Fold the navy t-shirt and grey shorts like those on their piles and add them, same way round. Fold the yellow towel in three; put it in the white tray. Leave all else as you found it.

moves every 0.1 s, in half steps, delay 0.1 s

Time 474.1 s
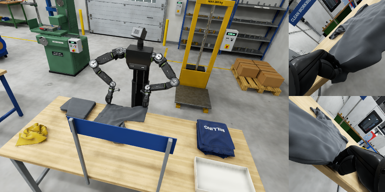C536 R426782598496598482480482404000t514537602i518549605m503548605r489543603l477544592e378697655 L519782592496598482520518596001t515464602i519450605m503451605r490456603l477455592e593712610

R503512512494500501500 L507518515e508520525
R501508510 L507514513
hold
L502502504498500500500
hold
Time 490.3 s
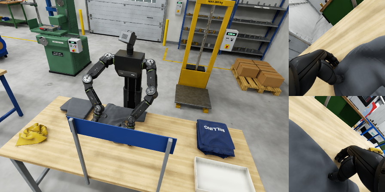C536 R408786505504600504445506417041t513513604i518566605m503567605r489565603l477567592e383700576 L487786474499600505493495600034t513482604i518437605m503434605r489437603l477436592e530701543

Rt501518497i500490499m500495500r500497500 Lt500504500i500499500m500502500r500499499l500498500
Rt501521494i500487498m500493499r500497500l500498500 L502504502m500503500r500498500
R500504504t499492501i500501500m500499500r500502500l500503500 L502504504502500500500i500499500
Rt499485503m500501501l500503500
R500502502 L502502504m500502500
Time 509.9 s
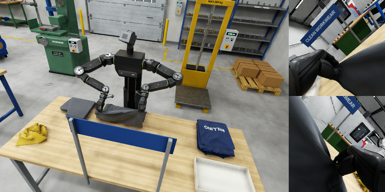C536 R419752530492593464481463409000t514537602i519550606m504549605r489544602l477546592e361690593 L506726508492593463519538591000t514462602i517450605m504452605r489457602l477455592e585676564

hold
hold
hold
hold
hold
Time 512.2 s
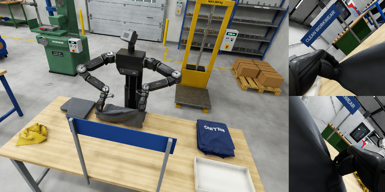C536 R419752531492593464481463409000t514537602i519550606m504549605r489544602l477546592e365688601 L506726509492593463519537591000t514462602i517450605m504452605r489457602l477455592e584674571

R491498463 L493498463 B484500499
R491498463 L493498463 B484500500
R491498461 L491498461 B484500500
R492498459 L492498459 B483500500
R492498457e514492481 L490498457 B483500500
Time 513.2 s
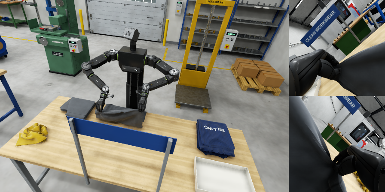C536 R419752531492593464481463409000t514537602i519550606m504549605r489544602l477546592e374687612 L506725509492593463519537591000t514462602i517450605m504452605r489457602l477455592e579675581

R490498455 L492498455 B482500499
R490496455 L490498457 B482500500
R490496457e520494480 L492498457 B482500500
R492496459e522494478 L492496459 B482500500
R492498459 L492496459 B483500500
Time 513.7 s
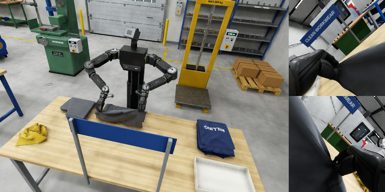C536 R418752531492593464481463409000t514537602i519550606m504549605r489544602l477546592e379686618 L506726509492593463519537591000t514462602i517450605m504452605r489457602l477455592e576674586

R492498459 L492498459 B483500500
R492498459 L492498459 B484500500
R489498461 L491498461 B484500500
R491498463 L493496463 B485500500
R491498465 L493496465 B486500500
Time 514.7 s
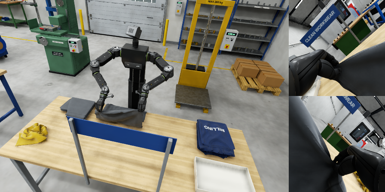C536 R418752531492593464481463409000t514537602i519550606m504549605r489544602l477546592e389687626 L505726508492593463520537591000t514462602i517450605m504452605r489457602l477455592e568674595

R496498478e521498486 L494498477 B490500500
R496498480e521500486 L496498482 B492500500
R495498484 L497498486 B493500500
R495498486 L497498486 B494500500
R497498490 L497498488 B495500500
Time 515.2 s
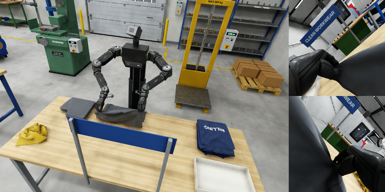C536 R418752530492593464481463409000t514537602i519550606m504549605r489544602l477546592e393687628 L505726508492593463519537591000t514462602i517450605m504452605r489457602l477455592e566674597

R497498494 L499496492 B496500500
R498498496 L498498496
R498498498
L500498500
hold
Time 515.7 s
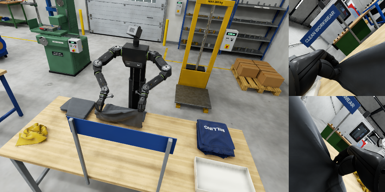C536 R418752530492593464481463409000t514537602i519550606m504549605r489544602l477546592e395687629 L505726508492593463519538591000t514462602i517450605m504452605r489457602l477455592e565674598

hold
hold
hold
R501496510 L503496512
R503494516498498500500 L504494520
R506490525498496500500 L507490535498500500500
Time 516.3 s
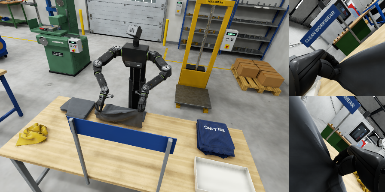C536 R418752530492593464481463409000t514537602i519550606m504549605r489544602l477546592e394687629 L505725508492593463519538591000t514462602i517450605m504452605r489457602l477455592e566674598

R509488533496494500500 L510486547
R510486541496494500500 L515486560496500502500
R512486547496494502500 L514488566496500502500
R512488547496492502500 L516490570496500502500
R510490547496492502500 L516492570e546498526
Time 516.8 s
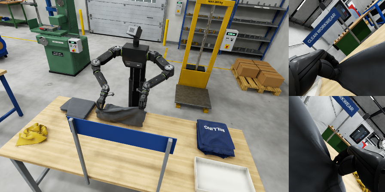C536 R420750537493592461484461409000t514537602i519550606m504549605r489544602l477546592e388686633 L508723517492592461519540590000t514462602i517450605m504452605r489457602l477455592e575675602

R510492547496492500500 L516496570496500502500e542500526
R510494547496492500500 L516496570
R510496545496492500500 L514500569496500502500
R510498545496494500500 L514500569
R510500543496494500500e480502518 L514506569498500500500
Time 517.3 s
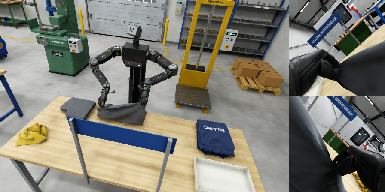C536 R422749545495591459489458410000t515537602i519550606m504550605r489544602l477546592e382686638 L511723530491590458518543589000t514462602i517450605m504452605r489457602l477455592e583675608

R508504543496494500500e482502517 L514510569498502500500
R508506543496494500500 L514516569
R506508543496494500500 L514518569496504502500e528508527
R508510543496494500500 L514524569
R508510541496494500500 L514526569
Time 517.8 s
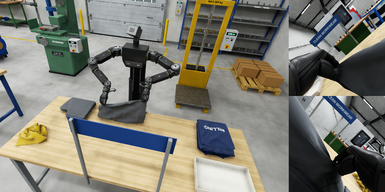C536 R424749553496590456493456411000t515537602i519550606m504549605r489544602l477546592e378687642 L513725543490590457519544587000t514462602i517450605m504452605r489457602l477455592e590677614

R508512541496494500500 L512528567496502502500
R507512539496494500500 L512530565
R507514537498494500500 L511532563496504500500
R507514537498494500500 L513532561
R507514535498494500500 L511534561498504500500
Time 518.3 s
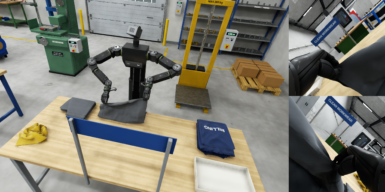C536 R426752560498589453496453412000t515537602i519550606m504549605r489544602l477546592e376690647 L516731555489588455521547586000t514462602i517450605m504452605r489457602l477455592e595681619

R507516535498494500500 L513534559
R507518533e495510512 L511536559498504502500
R507520533498496500500e497510510 L511540557
R505524533498496500500 L511544557498504502500
R505524531496496500500 L511546555
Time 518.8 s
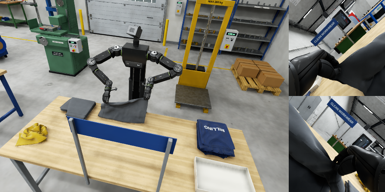C536 R427756566500588452499452412000t515537602i519550606m504549605r489544602l477546592e375692650 L518738567488588454522548585000t514462602i517450605m504452605r489457602l477455592e598684624

R505526531 L511546555498502500500
R505528531498496500500 L509548553498504500500e503516510
R506528529498496500500 L509550553
R506528529498494500500 L510550549498504500500
R506528527 L510550549
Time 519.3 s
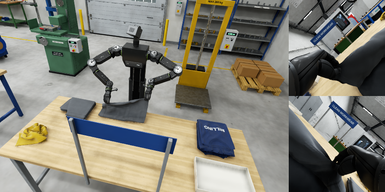C536 R428761572501587451501451413000t515537602i519550606m504549605r489544602l477546592e374696652 L520748576487587453524549584000t514462602i517450605m504452605r489457602l477455592e599688627

R506530527498496500500 L508550547498504500500
R504530526498496500500 L508552545
R504530524 L508554543
R502530524500496500500e504512504 L508556541500502500500
R504530522 L508558541500504500500
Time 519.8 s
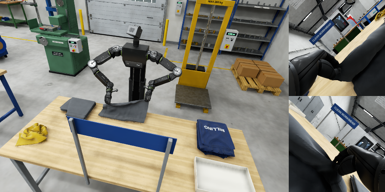C536 R429767576502587450504450414000t515537602i519550606m504549605r489544602l477546592e375700655 L522758585486587452525550583000t514462602i517450605m504452605r489457602l477455592e599693629

R504532522500496500500 L507558539
R504534520 L507560537500504500500
R504536520 L507560535e486528497
R502536520500498500500 L507560535
R502536520500498500500 L505556533500502500500
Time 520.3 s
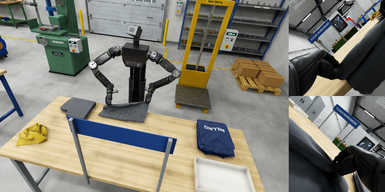C536 R430774580503587450505450414000t515537602i519550606m504549605r489544602l477546592e376703656 L523770592485587452527550582000t514462602i517450605m504452605r489457602l477455592e596699629

R502536518 L506552529e491534511
R503532516 L504544522e493530513
R503526512 L505534516
R501516508 L501520510
hold
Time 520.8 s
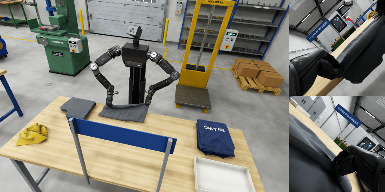C536 R431780583504587450506450414000t515537602i519550606m504549605r489544602l477546592e378707656 L524779596484586452528550582000t514462602i517450605m504452605r489457602l477455592e594704631

hold
L502500502
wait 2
R500500502504500500500t500513495i498488496m500495498r500501500 L502500502502500500500t501488495i500511496r500499500l500499500
R500500504508500501500t499504498i499493497m500497499r500503500l500503500 L502502502504500498500t500496499i500507498m500502499r500496500l500496500
R500502504516502501500t498494501i499498499m499500500r500506500l500505500 L502506504508500499500t499506502i500501500m499499500r500493500l500495500
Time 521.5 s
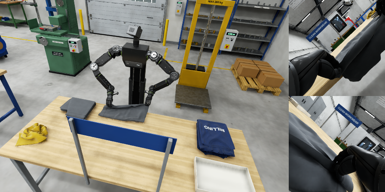C536 R431781583504587451506451413000t515537602i518551606m504549605r489544602l477546592e378707656 L524780597484587453528550582000t514462602i518450605m504452605r489456602l477455592e594704631

R502502504522504502500t498490502i500501499m499502500r500507500l501505500 L501508506510500497500t499510502i500499500m499497500r500493500l499493500
R502502504528504502500t498484502i500508500m500509500r500510500l500508500e500474474 L501510506512502495500t499517502i500492500m500491500r500493499l500490500
R502502504532504503500t499486501i500510500m500509500r500508500l500507500 L501510506514502495500t499515501i500490500m500490500r500492500
R502502504536506503500t500492500i500507500r500507500l500507500 L501510506519500494500t500508500i500493500m500493500r500492500l501493500
R502500504538506503500t500498500l500506500 L501508506521500494500t500502500
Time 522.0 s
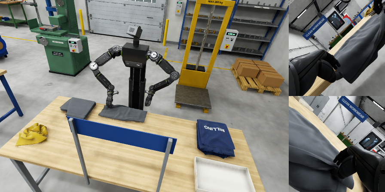C536 R431782584502594465504465406024t512520604i518558605m503557605r489556602l477556592e378702652 L525782597486591460529542586025t513480605i518443605m503443605r489445602l477442592e595703631

R503500506538506503500 L499506508521500494500
R503498506536504501500l500502500 L499504508519500494500
R501498506530504501500 L499504508514500495500
R502498504524504500500 L499502506512500497500
L500500504
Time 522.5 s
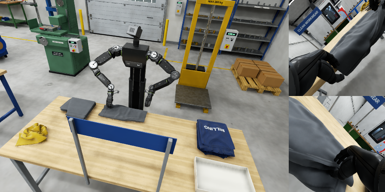C536 R431783586500599488501488401026t512520604i518559605m503559605r489559602l477561592e379697647 L525784599490595471531530590027t513480605i518441605m503441605r489441602l477440592e595702630

L500498502504500498500
hold
hold
hold
hold
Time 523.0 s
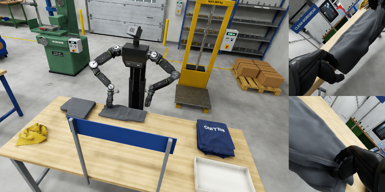C536 R431782586500600493500493400026t512520604i518559605m503559605r489559602l477561592e379696645 L525784599491596474531528591026t513480605i518441605m503441605r489441602l477440592e595701630

hold
R498500502
hold
hold
hold
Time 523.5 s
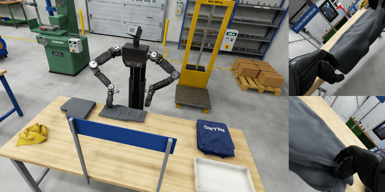C536 R431783586500600493500493400026t512520604i518559605m503559605r489559602l477561592e379696646 L525784599491596474531528591026t513480605i518441605m503441605r489441602l477440592e595701630

hold
R499498508502500500500t500499500m500501500r500501500l500501500e503492494 L502500504t500501500i500499500m500499500r500499500l500499499
R501500512 L501500506502500500500
R504500520506502501500 L501500510504500498500
R506500529508502501500 L501500514506500499500
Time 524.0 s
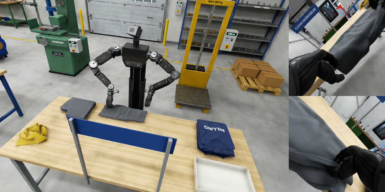C536 R431783587500600494500494400027t512519604i518559605m503560605r489560602l477562592e379695645 L525784599491596474531527591028t513481605i518440605m503440605r489440602l477439591e595701630

R507500537510504499500 L503500516508500497500
R508502541510504499500 L502502518508500497500
R508502543512504499500 L502502518508500497500
R510502543512504499500 L502502520508500497500
R508502543512504499500 L502500520508500497500
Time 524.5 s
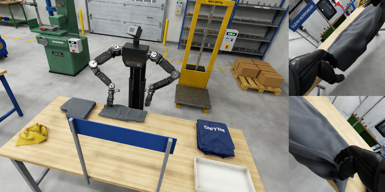C536 R432783594500600500498500400028t512519604i518559605m503560605r489560602l477562592e378695646 L526785602493598479531522592028t513481605i518440605m503440605r489440602l477439591e596700630

R508502543512504499500e498496500 L502500518508500497500
R508502543512504499500 L502500518508500497500
R507500539510504501500 L503500516508500497500
R505500533510504501500 L503500514
R506500525 L501500512506500499500
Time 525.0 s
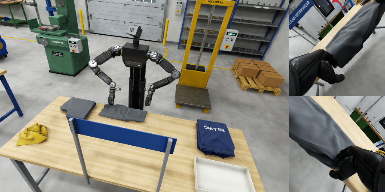C536 R434784602500600508495508400028t512519604i518559605m503560605r489560602l477562592e378695647 L527785606495599485532516593028t513481605i518440605m503440605r489440602l477439591e596700630

R503500516
hold
L500500502
hold
hold
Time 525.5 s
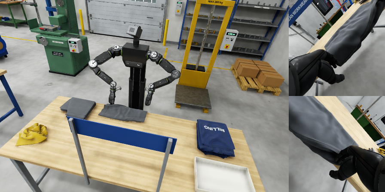C536 R435784604500599510494510401028t512519604i518559605m503560605r489560602l477562592e378695647 L527785607496599487532514594028t513481605i518440605m503440605r489440602l477439591e597700630

R500498502t500499500i500501500m500501500r500501500l500501500 L500496502l500499500
R502486504498500500500t500497500i500503500m500503500r500503500l500503500 L500484502498500500500t500503500i500497500m500497500r500497500l500497500
R501472506496502500500 L500468500496500502500e508482499
R503452510490502499500 L498446496494500501500
R501436508488502499500t500497500i500503500m500503500r500503500l500503500e481474512 L499428492494500501500t500502500i500498500m500498500r500498500l500498500
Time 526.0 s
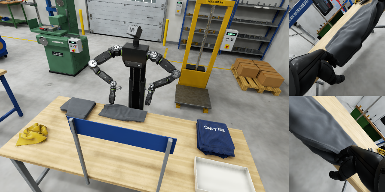C536 R435780605500600509493509401033t512517604i518562605m503563605r489563602l477564592e376694648 L527781606495599486532515594033t513483605i518438605m503437605r489437602l477436591e598697631

R502422504492502499500t500494500i500506500m500505500r500505500l500505500e479462508 L494414479498500500500t500506500i500495500m500495500r500495500l500494500
R498414496498504500500e484452501 L491406467506498499500t500505500
R497410484504504500500e484444497 L484406448510496497500
R494410475506506499500e491442493 L478408436514496497500
R495410467508506499500 L472410425514496495500
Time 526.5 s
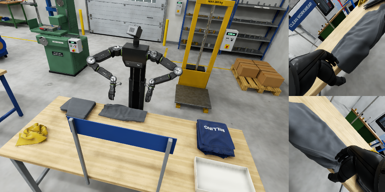C536 R435764603501600506491506401044t512511604i518568605m503567605r489568602l477569592e373685649 L525764599496599489530512595043t512489605i518433605m503432605r489432602l477430591e601689630

R493412465508506499500t500498500i500502500m500502500r500502500l500502500 L471410421516496495500t500502500i500498500m500498500r500498500l500498500
R493410463510506499500 L469410421518496496500
R491412463510508499500l500502500 L469410423521494494500t500502500i500498500
R491410461512510499500 L466410427525492494500
R491412461512510499500e507444487 L464410429527490492500e455454438
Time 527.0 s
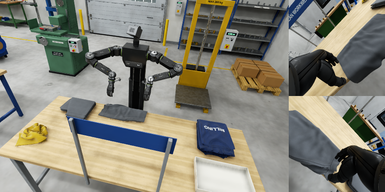C536 R433747596502599513486513402048t512509604i518570605m503569605r489570602l477572592e372674647 L519748584500600501527499596047t512491605i518431605m503431605r489430602l477428591e597681621

R491418461512510499500e509446485 L464416435527490492500e449452437
R491424463510508499500 L465422441525492494500
R495438469510508499500 L470434453520494496500
R496450476 L477448464516494497500
R497468486504504498500 L486466479
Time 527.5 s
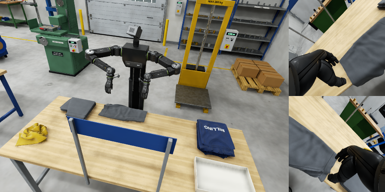C536 R432734589504598520481520404048t512509604i518570605m503569605r489570602l477572592e374666645 L513733573504598517521482596048t512491605i518430605m503431605r489430602l477428591e588673612

L493482491506498499500
hold
hold
hold
hold
R496510504498498500500t501502500i500499500r500497500l500496500
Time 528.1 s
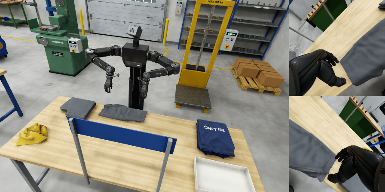C536 R431732588505598521480521404048t512509604i518570605m503569605r489570602l477572592e374665645 L512731572504598520520479596048t512491605i518430605m503431605r489430602l477428591e586672610

R490520505496496502500t501508500i500496500m500498500
R481538506492494501500t500503500i500498500r500498500l500499500
R475552508490494501500t500505500i500497500r500499500l500499500
R471566510488492503500t501512498i500493499m500496499
R469576509486490503500t500501500i500499500m500499500e484538523
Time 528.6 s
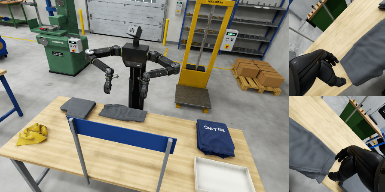C536 R428739588503599516483517403035t513518604i518564605m503567605r489567602l477568592e372669648 L512731572504598520520479596048t512491605i518430605m503431605r489430602l477428591e586672610

R471582510484490503500t500495501m500499501e488538519
R471584510484490503500t499493501m500500501e488542521
R475584508484490503500e492546517
R479586508484490503500e497554516
R483586507484490503500e499550512
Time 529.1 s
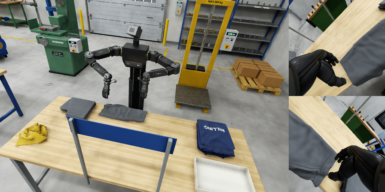C536 R423755589501600506490506401040t512513605i518566605m503566605r489567602l477568592e370677651 L512731572504598520520479596048t512491605i518430605m503431605r489430602l477428591e586672610

R487588507486492501500
R490588505488494501500
R492588505490496501500
R493584505490498501500
R496576504
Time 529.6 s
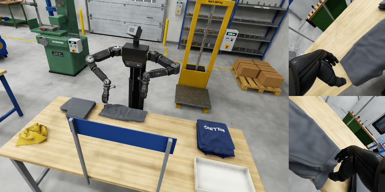C536 R420773589499600498494498400040t512513605i518566605m503566605r489567602l477568592e371688653 L512731572504598520520479596048t512491605i518430605m503431605r489430602l477428591e586672610

R500564504494500499500
R500548504e514530495
R502530504496500500500e510518495
hold
hold
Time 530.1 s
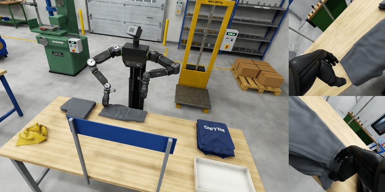C536 R420782590500600495494495400040t512513605i518566605m503566605r489567602l477568592e373694653 L512731572504598520520479596048t512491605i518430605m503431605r489430602l477428591e586672610

hold
hold
Rt500503500i500498501m500497500r500497500l500499500
Rt500506500i500495501m500495500r500495500l500496500
Ri500495500m500495500r500495500
Rt500505500i500493500m500494500r500495500l500496500
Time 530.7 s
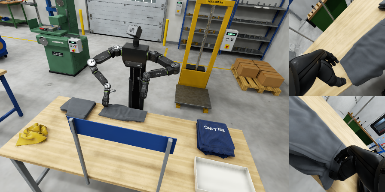C536 R420782590500600495494495400031t513518605i518562606m503561606r489562602l477564592e373694653 L512731572504598520520479596048t512491605i518430605m503431605r489430602l477428591e586672610

Rt500504500i500493500m500494500r500495500l500496500
Rt500504500i500494500m500494500r500495500l500496500
Rt500505500i500493500m500494500r500495500l500496500
Rt500505500i500493500m500494500r500495500l500495500
Rt500505500i500493500m500494500r500495500l500495500
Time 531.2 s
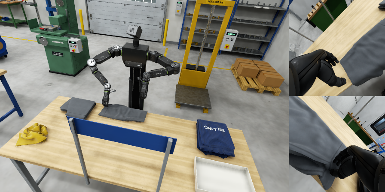C536 R420782590500600495494495400015t513525605i518551606m503552606r489554602l477558592e373694653 L512731572504598520520479596048t512491605i518430605m503431605r489430602l477428591e586672610

Rt500505500i500493500m500494500r500495500l500494500
Rt500505500i500493500m500494500r500495500l500494500
Rt500505500i500492499m500494500r500495500l500494500
Rt500505500i500493498m500493499r500495500l500494500
Rt500506499m500493499r500495500l500494500
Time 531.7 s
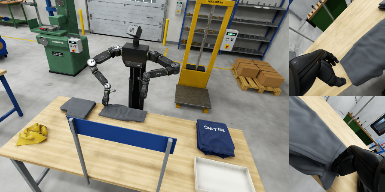C536 R420782590500600495494495400000t513531605i518541605m503543606r489547602l477549592e373694653 L512731572504598520520479596048t512491605i518430605m503431605r489430602l477428591e586672610

Rt500506500r500495500l500494500
Rt500506500r500494500l500494500
Rt500508499r500495500l501495499
Rt501508497i499495498m501498499
Rt502516495i498491497m501496498
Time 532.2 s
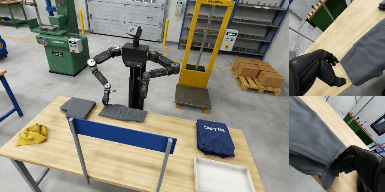C536 R420782590500600495494495400000t512535606i518541605m503539606r489539602l477540591e373694653 L512731572504598520520479596048t512491605i518430605m503431605r489430602l477428591e586672610

Rt502522492i498488495m501494497
Rt503522491i498487494
hold
hold
hold
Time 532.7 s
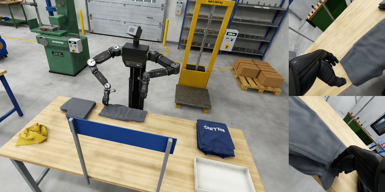C536 R420782590500600495494495400000t512539605i520540605m504539606r489538602l477540591e373694653 L512731572504598520520479596048t512491605i518430605m503431605r489430602l477428591e586672610

Ri496489495
hold
hold
Ri495492496
hold
hold
Rt502516493
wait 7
R500494500502500500500
R500490498504500500500t501512495i496494497m500495497r500501500l499501500
R501484494506502501500t500499499i496502500m500504500r500506500l499505500
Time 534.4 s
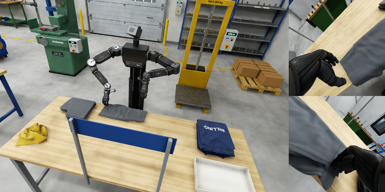C536 R420782589499600496494496400000t513541604i521538604m503539606r489539602l477540591e373694652 L512731572504598520520479596048t512491605i518430605m503431605r489430602l477428591e586672610

R503482492508502499500t500487500i497513501m500513499r500512500l499515501
R503484488t501483501i499516501m500520501r500520501l500518501
R501488484t502477502i500521501m500518500r500519500l500515500
R500492482t501483501i499514500m500512500r501512499l500508500
R499494484l501507500
